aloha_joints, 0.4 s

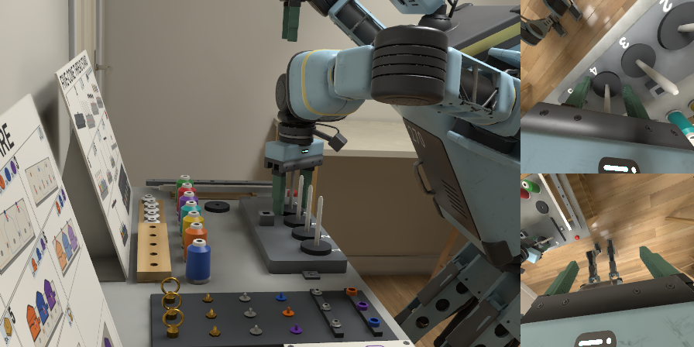R joints 160 34 -90 100 -52 106 -109, 406 -148 336, 0 0 -100, 0 -100 0, 110. L joints 138 45 -113 124 -83 75 26, 418 187 39, 0 0 -100, 75 66 0, 58. Torso joints 380. Base. Camera 573 1288 383, -8 -96 -25, -100 7 7
[2.415, 0.781, -1.977, 2.157, -1.454, 1.308, 0.459, 0.53, 2.795, 0.600, -1.574, 1.741, -0.900, 1.845, -1.903, 1.00, 0.380, 0.000, 0.000, 0.000]

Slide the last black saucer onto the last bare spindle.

[2.474, 0.774, -1.912, 2.120, -1.353, 1.383, 0.425, 0.53, 2.795, 0.601, -1.574, 1.741, -0.900, 1.845, -1.904, 1.00, 0.380, 0.000, 0.000, 0.000]
